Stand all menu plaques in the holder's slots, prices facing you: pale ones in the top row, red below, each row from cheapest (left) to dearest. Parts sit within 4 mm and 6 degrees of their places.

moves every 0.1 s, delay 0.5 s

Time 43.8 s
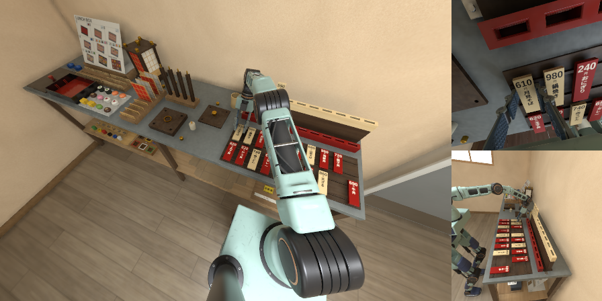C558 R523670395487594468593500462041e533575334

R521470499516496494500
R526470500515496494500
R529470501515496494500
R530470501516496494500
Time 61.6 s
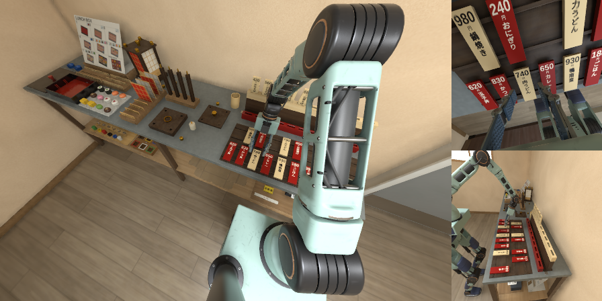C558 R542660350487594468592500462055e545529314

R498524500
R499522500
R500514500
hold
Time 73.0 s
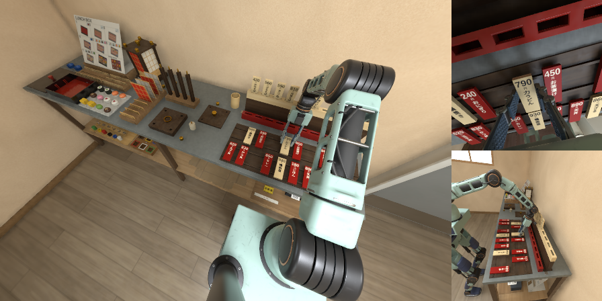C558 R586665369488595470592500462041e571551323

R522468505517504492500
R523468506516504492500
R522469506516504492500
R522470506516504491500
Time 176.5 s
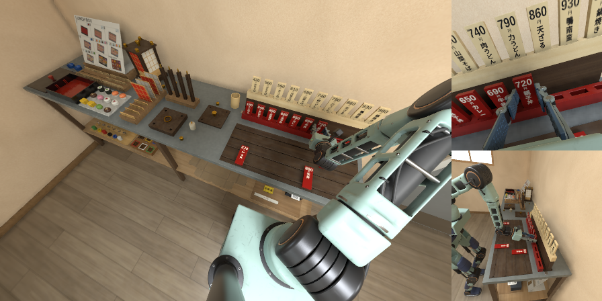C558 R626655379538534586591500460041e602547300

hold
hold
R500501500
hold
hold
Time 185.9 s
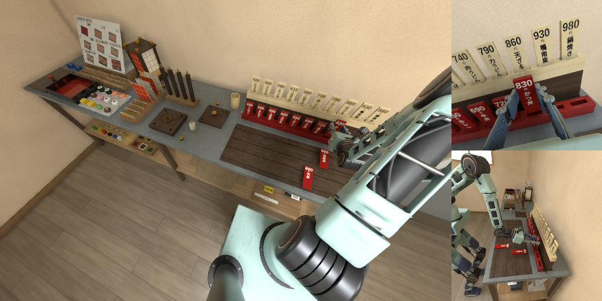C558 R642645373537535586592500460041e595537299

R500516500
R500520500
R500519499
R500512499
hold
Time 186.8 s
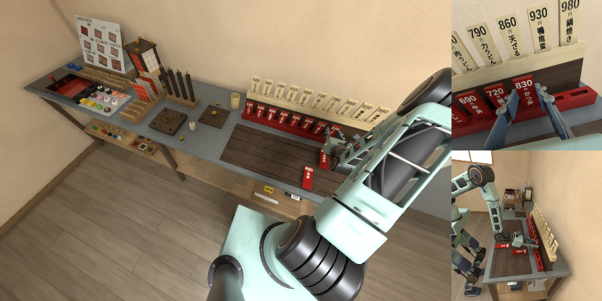C558 R641655373539534586591499459041e598545303

hold
hold
hold
hold
hold
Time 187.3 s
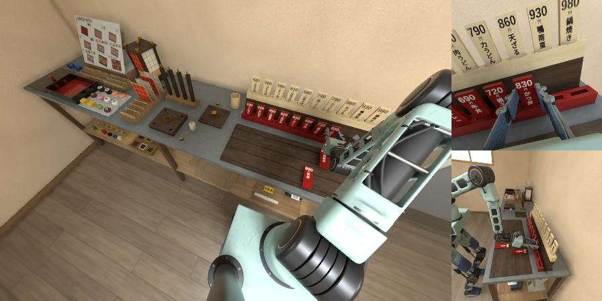C558 R641655373539534586591499459047e599546303

hold
R495498489495501502500
R490495477490502504500
R488492475487504506500
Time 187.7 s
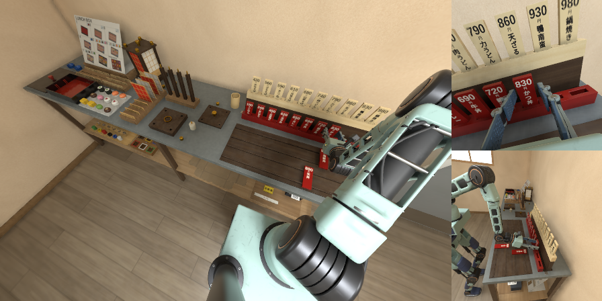C558 R642655373539534586591499459055e599546303

R488494477484505508500
R487494479484507508500
R485494479485508508500
R485495480485508509500
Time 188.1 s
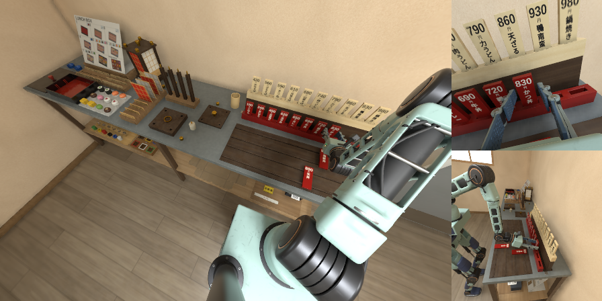C558 R640655370539539583591499458055e596540301

R485495481485507509500
R483495481485507509500
R482497480485507510500
R482500478485505511500
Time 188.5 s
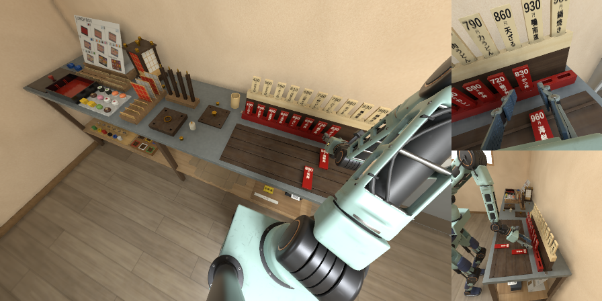C558 R634652359541560569587498450055e584524296

R483502477485503511500
R483504477485501511500
R482506477485499512500
R482507476485497512500
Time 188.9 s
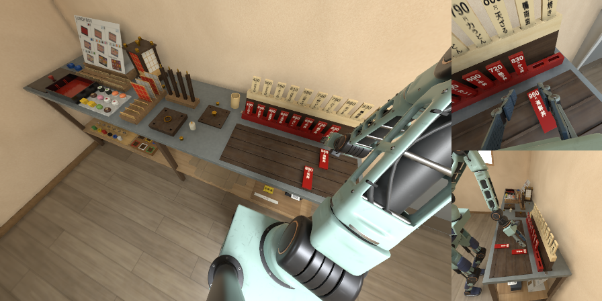C558 R627650351537579549581498441055e573514290

R483507477486495511500
R483508479486494510500
R484508479485493510500
R485508482485493510500
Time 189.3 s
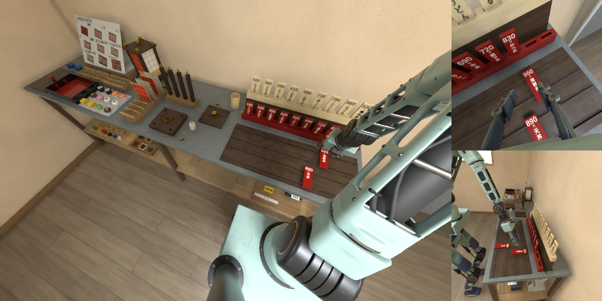C558 R620651342526591531579498438055e573512286

R486508485485493510500
R489508489485492509500
R491509492485492508500
R494509496485494508500
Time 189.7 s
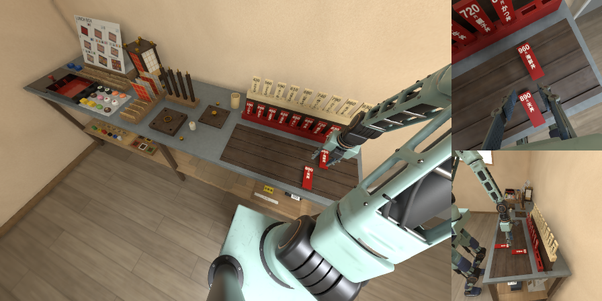C558 R612654332509599511583498444055e578513283

R497509498485495507500
R500506499490497504500
R500502500
hold
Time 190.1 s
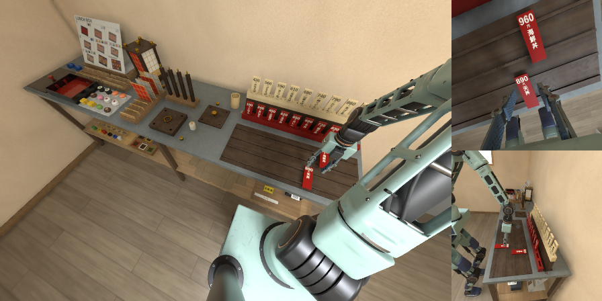C558 R606657325493599485590499456055e584520290

hold
R499511500501499500500
R498521499
R498525499
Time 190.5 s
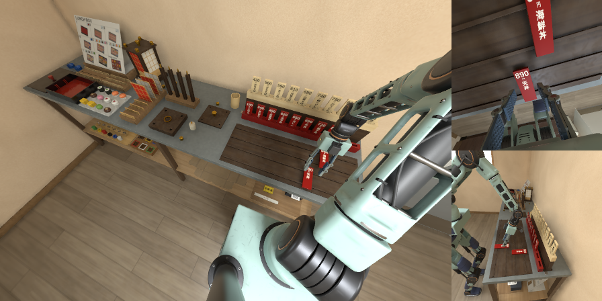C558 R605661324487594467592500461055e587528297

R500522500
R500513500
hold
hold
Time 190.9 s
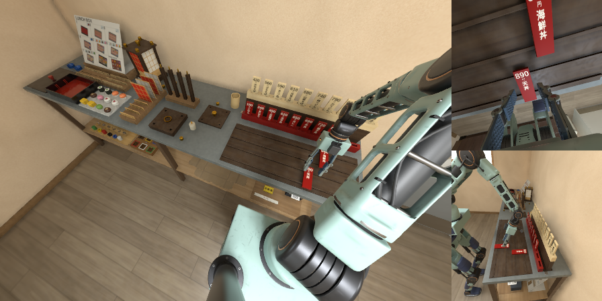C558 R604664324487594468593500462055e588530299

hold
hold
R500500500500500500460
R500500500500500500460
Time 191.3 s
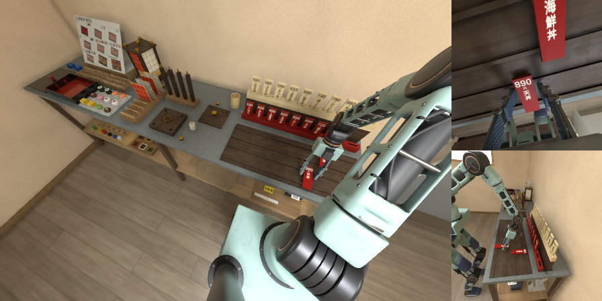C558 R604671324487594468593500462055e589534301

R500500500500500500460
R500500500500500500460
R500500500500500500490
R500500500500500500490
R501492501501500500490
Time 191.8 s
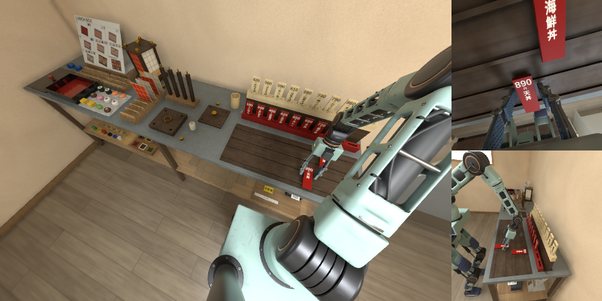C558 R604671324487594468593500462049e590534301

R501477501502500499500
R503469502506501497500
R507473504511503495500
R512480507515505493500
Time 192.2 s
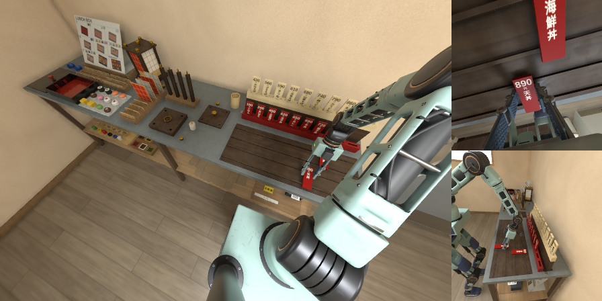C558 R604671324487594468593500462041e589534301

R516484510516506493500
R519485513515506493500
R522486515514506492500
R524487518514506491500
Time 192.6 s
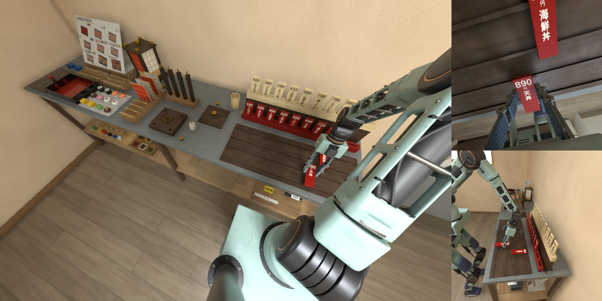C558 R605661325490596475592499461041e585523293

R524487518514507491500
R524488518515507491500
R525488519515506491500
R525489519514506491500
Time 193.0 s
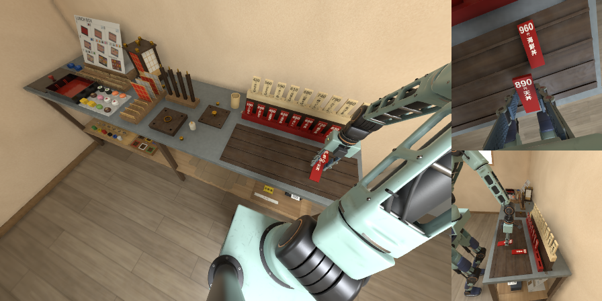C558 R611655328498600496589499454041e583517286

R526489519514505490500
R525490520514503489500
R525491520514502489500
R526492519515501489500
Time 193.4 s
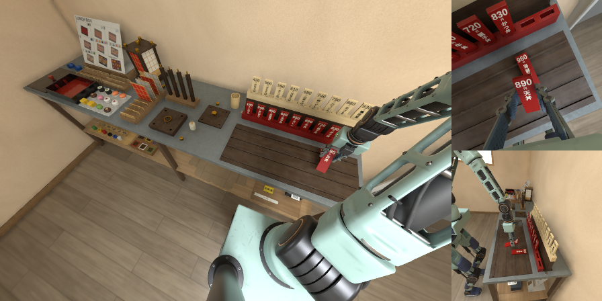C558 R622649336513598517584499445041e580513280

R525493517515499489500
R523494515514496490500e519510498
R522495514514494490500
R521496514514493491500
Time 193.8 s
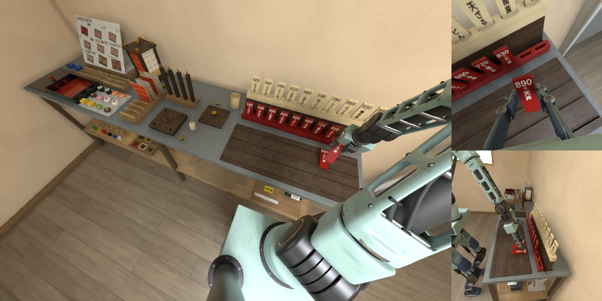C558 R633645345529589536579499439041e580512280

R519497515514492491500
R516498516515492491500
R513500516515492492500
R511503517514492493500
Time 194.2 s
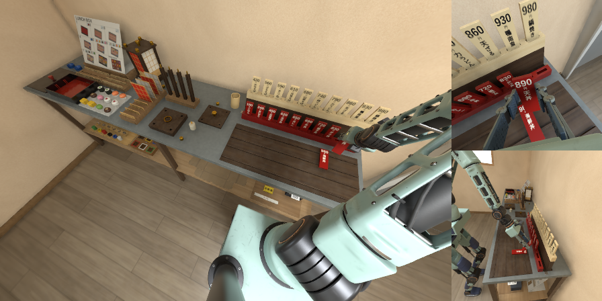C558 R645641353542571556581499441041e589517280

R510506519513492494500
R508508516510494495500
R504509507
R500507501
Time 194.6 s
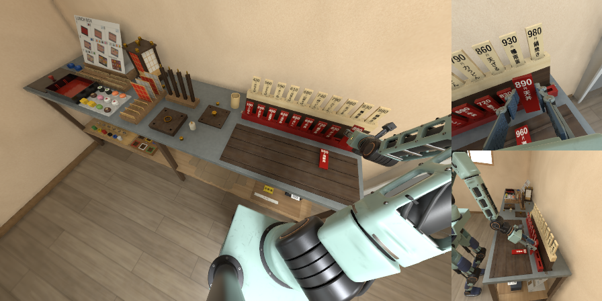C558 R653640360542551575587500451041e602527278

R499505500500500500500
R500504500
R500503500
hold
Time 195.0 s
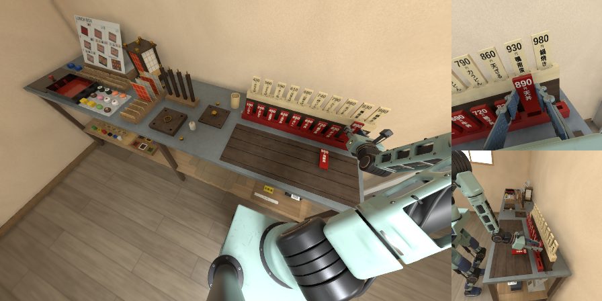C558 R657643367538535586592500460041e611539279

hold
hold
hold
R500504499
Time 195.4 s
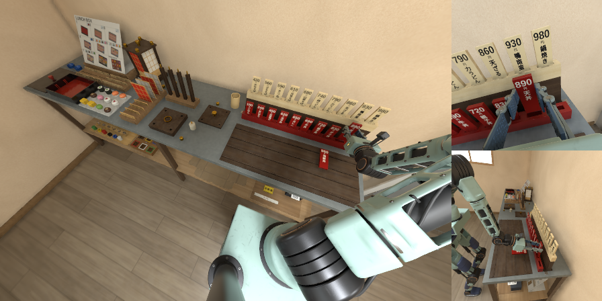C558 R657645367537534586592500460041e612540279

R500508498501500500500
R500513498
R500517499
R499519500
R499520500
R500512500
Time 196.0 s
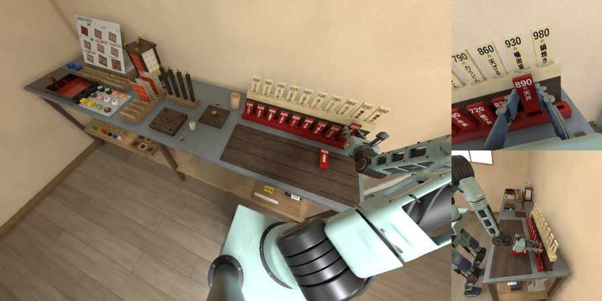C558 R657646367537534586592500460041e613542280

hold
hold
hold
hold
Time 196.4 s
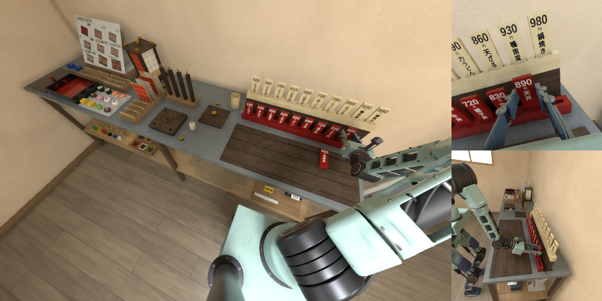C558 R657654366537534586592500460041e616549281

R500500500500501500514
hold
hold
hold
hold
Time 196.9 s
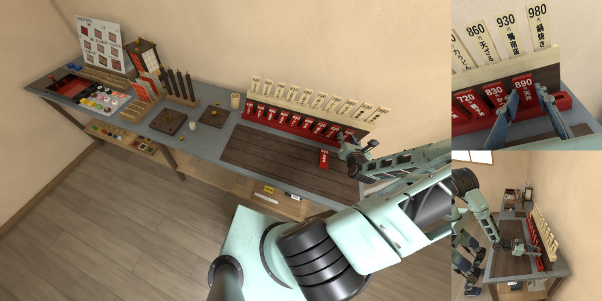C558 R657656367537534586592500460041e616550282

hold
hold
hold
hold
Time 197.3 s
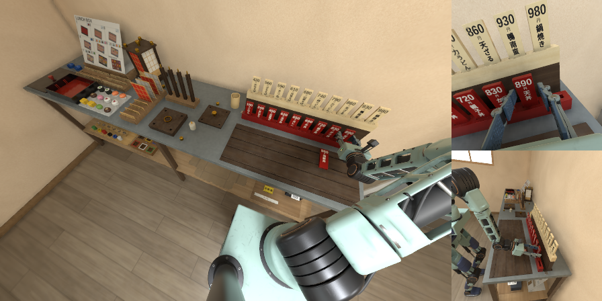C558 R657656367538534586591500459055e616549282

R495498489495501502500
R490495478490502505500
R488493477487505506500
R490494481485508507500
